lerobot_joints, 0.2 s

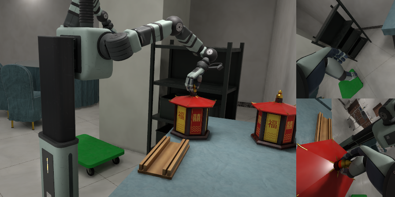R joints 116 13 2 62 68 -89 123, 454 -349 238, 0 0 -100, -94 33 0, 18, tips 3 22 103, 18 51 105, 4 55 105, -10 49 102. L joints 170 -19 -38 122 -41 -18 -1, 451 266 430, 0 -1 -100, -100 0 0, 51, tips 13 -7 104, 18 -71 105, 3 -71 105, -11 -71 102. Torso joints 836. Base. Camera -672 -1080 487, 71 66 -22, 69 -73 4
{"right_j1.pos": 116.0, "right_j2.pos": 12.9, "right_j3.pos": 1.9, "right_j4.pos": 62.1, "right_j5.pos": 67.6, "right_j6.pos": -89.1, "right_j7.pos": 123.4, "right_grip.pos": 23, "right_thumb_x.pos": 2.8, "right_thumb_y.pos": 22.2, "right_thumb_z.pos": 102.8, "right_index_x.pos": 18.2, "right_index_y.pos": 51.3, "right_index_z.pos": 104.8, "right_middle_x.pos": 4.0, "right_middle_y.pos": 54.6, "right_middle_z.pos": 104.9, "right_ring_x.pos": -10.5, "right_ring_y.pos": 48.6, "right_ring_z.pos": 102.1, "left_j1.pos": 169.9, "left_j2.pos": -19.2, "left_j3.pos": -37.6, "left_j4.pos": 122.3, "left_j5.pos": -41.1, "left_j6.pos": -17.7, "left_j7.pos": -1.3, "left_grip.pos": 64, "left_thumb_x.pos": 13.1, "left_thumb_y.pos": -7.1, "left_thumb_z.pos": 104.4, "left_index_x.pos": 18.2, "left_index_y.pos": -71.3, "left_index_z.pos": 105.4, "left_middle_x.pos": 2.8, "left_middle_y.pos": -70.9, "left_middle_z.pos": 105.2, "left_ring_x.pos": -10.5, "left_ring_y.pos": -71.2, "left_ring_z.pos": 102.2, "t1.pos": 835.6, "forward.pos": 0.0, "left.pos": 0.0, "turn_left.pos": 0.0}

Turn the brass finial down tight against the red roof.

{"right_j1.pos": 115.2, "right_j2.pos": 16.8, "right_j3.pos": 6.6, "right_j4.pos": 60.6, "right_j5.pos": 69.2, "right_j6.pos": -88.7, "right_j7.pos": 129.7, "right_grip.pos": 4, "right_thumb_x.pos": 22.8, "right_thumb_y.pos": 52.2, "right_thumb_z.pos": 90.8, "right_index_x.pos": 16.7, "right_index_y.pos": 35.3, "right_index_z.pos": 98.3, "right_middle_x.pos": 4.0, "right_middle_y.pos": 44.6, "right_middle_z.pos": 101.9, "right_ring_x.pos": -10.5, "right_ring_y.pos": 48.5, "right_ring_z.pos": 102.1, "left_j1.pos": 169.6, "left_j2.pos": -19.2, "left_j3.pos": -37.5, "left_j4.pos": 122.3, "left_j5.pos": -41.1, "left_j6.pos": -17.5, "left_j7.pos": -1.3, "left_grip.pos": 64, "left_thumb_x.pos": 13.1, "left_thumb_y.pos": -6.9, "left_thumb_z.pos": 104.4, "left_index_x.pos": 18.2, "left_index_y.pos": -71.5, "left_index_z.pos": 105.4, "left_middle_x.pos": 2.8, "left_middle_y.pos": -71.0, "left_middle_z.pos": 105.2, "left_ring_x.pos": -10.5, "left_ring_y.pos": -71.0, "left_ring_z.pos": 102.2, "t1.pos": 836.8, "forward.pos": 0.0, "left.pos": 0.0, "turn_left.pos": 0.0}
